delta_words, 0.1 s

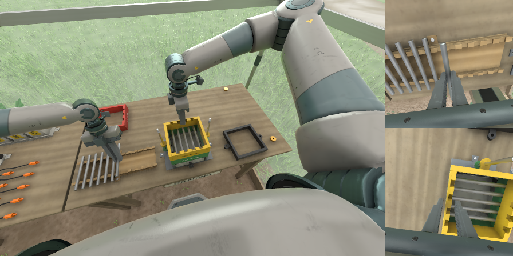R -50 488 386, 0 100 0, 24 0 -97, 28. L -352 583 226, 9 94 -33, 97 -1 25, 11. Base. Camera 657, 0 82 57, 100 0 0

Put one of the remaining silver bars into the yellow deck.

R right 43 up 25 away 6 tipaway 0 L right 44 up 58 away 11 tipaway 0 close 11 B500500500
